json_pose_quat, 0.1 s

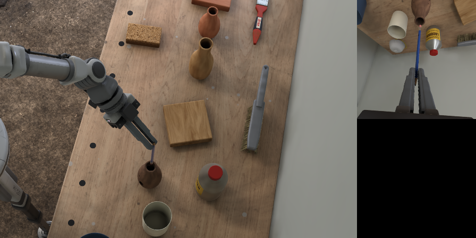R 561 68 303, 69 -30 -66, 40 92 0, 6. Camera 623 -443 1698, 0 39 -92, 98 20 8
{"arm": {"position": [0.561, 0.068, 0.303], "rotation": [0.403, 0.187, 0.892, -0.084], "gripper": 0.006}}

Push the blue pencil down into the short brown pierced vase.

{"arm": {"position": [0.560, 0.067, 0.294], "rotation": [0.404, 0.185, 0.892, -0.088]}}
